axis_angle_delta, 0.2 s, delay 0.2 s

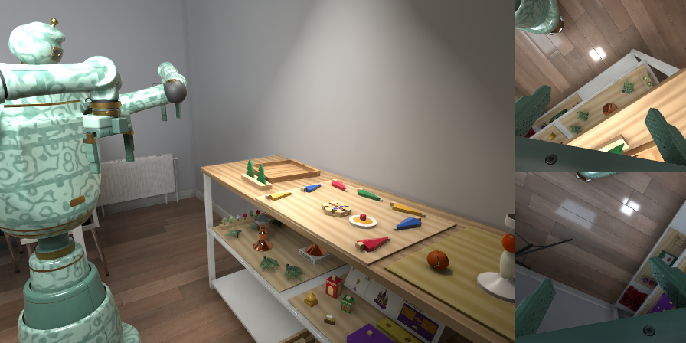R 452 -134 1172, 0 0 -100, 0 100 0, 110. L 165 580 1199, 0 0 -100, 0 100 0, 110. Base. Camera 1037 -753 1372, -30 91 -28, 95 31 0

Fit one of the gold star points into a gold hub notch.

right position: 0.0 -0.1 0.0
left position: 0.0 0.0 0.0
base: 4.3 -2.4 6.7
